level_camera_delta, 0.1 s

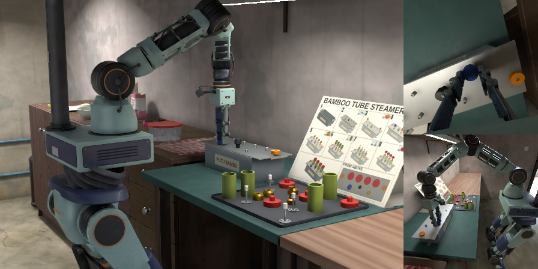R 70 385 2123, 1 100 0, -39 0 92, 34. Base. Camera 1283, 0 17 98, 100 1 0

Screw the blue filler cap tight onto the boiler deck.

R499501500500554501494 B500500500
